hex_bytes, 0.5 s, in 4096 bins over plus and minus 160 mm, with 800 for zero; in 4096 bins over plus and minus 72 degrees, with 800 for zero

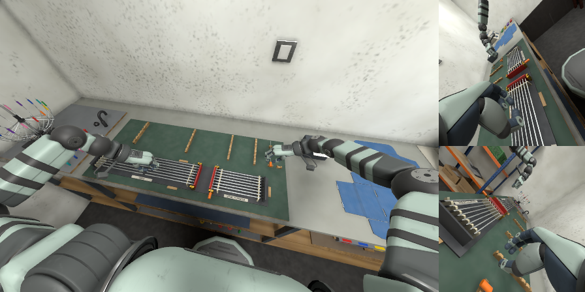R 245 591 375, -27 96 5, -94 -27 20, 19, tips 12 24 105, 20 55 106, 5 55 106, -8 34 55. L -283 535 293, 1 100 -1, -98 1 -21, 3, tips 14 -28 91, 15 -51 92, 5 -37 62, -8 -34 55. Base. Head 12 52. Camera 692, 0 79 62, 100 0 0

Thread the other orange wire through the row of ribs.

7ED78C9527FA7FD7FDC37800800800800800800800800800800800800800800800800800800F65800800800800800800800800800800800800800800800800800
